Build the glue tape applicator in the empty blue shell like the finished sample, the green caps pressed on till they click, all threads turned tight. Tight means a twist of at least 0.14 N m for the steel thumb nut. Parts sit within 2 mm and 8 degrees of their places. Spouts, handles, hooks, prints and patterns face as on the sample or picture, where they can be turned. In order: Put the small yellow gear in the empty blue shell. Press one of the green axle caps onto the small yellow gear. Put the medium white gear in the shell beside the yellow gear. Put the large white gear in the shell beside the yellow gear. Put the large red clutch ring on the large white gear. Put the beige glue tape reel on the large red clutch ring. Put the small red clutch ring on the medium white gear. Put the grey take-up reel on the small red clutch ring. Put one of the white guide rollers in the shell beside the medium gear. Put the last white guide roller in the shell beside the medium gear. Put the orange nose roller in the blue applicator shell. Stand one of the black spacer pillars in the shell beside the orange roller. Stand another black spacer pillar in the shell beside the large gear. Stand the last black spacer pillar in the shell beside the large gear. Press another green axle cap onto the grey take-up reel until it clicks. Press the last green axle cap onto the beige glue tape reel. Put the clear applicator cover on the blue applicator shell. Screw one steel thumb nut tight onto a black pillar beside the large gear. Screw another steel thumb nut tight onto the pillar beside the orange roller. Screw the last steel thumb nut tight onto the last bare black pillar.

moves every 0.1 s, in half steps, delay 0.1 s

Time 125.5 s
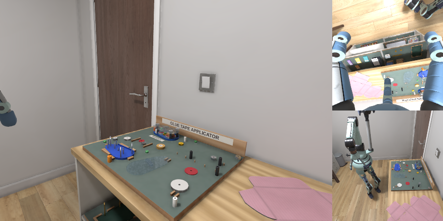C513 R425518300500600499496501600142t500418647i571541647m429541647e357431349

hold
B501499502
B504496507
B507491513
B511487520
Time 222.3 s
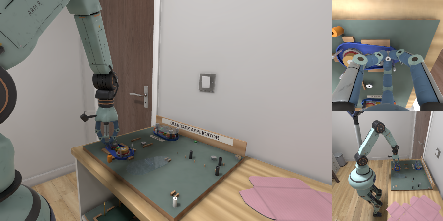C513 R441574422500600500472500596006t500491646i509506646m489506646e435439374

R500510500i487492492m514493492
R500510500
R500510500
hold
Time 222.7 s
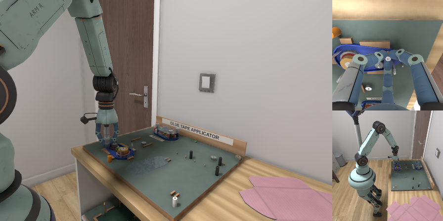C513 R441576422500600500472500596006t500491646i509506646m489507646e435440376

R500502500
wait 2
Rt500505497i493496496m507496496
Rt500499500i499500500m501500500
Rt500498500i502501500m498501500
Rt500496500i503502500m496502500
Rt500491500i507504500m493504500
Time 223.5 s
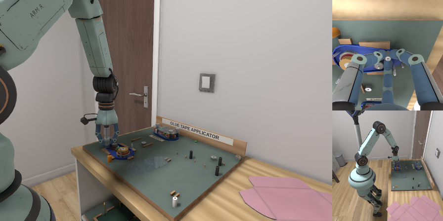C513 R441577422500600500472500596010t500488647i511507647m488508646e435441376

Ri507504500m493504500
Ri504502500m497501500
hold
hold
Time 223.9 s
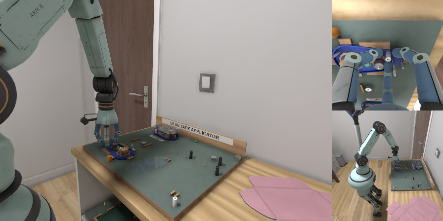C513 R441577422500600500472500596024t500480647i517510647m483510646e435441376

R500498500m499500501
R500488500
R500472500m500500501
R502448499500502500500
R505422494500506500500m501500500
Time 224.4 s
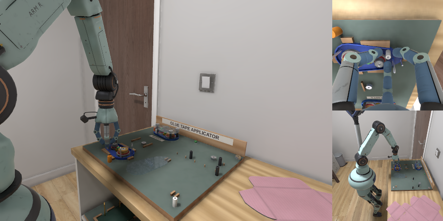C513 R441572422500600500472500596025t500480647i517510647m482510647e434437372

R521428474500510500500
R546454448500516500500
R565482427498518501500
R572494422498518501500
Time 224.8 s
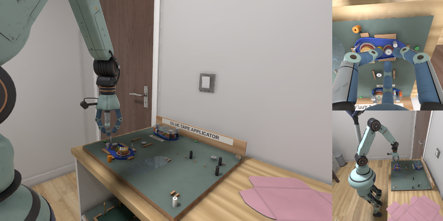C513 R446560416500600501479499598024t500480647i517510647m483510647e435430362

R572498419499520498500
R570500420499520498500
R572502419499520498500
R574500418499520498500
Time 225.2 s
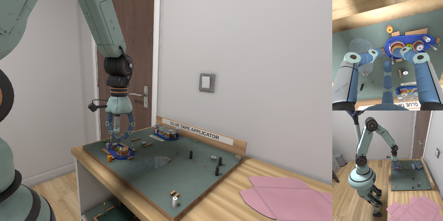C513 R464559397499600501495499600024t500480647i517510647m483510647e441426350

R572500419499520498500
R570500420499518498500
R572502419499518498500
R572502419497518500500
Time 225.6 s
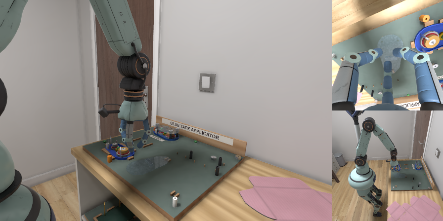C513 R478559381500600501508499600024t500480647i517510647m483510647e445425344

R573500421497520500500
R573500421499520498500
R570502420499520498500
R572502419499520498500
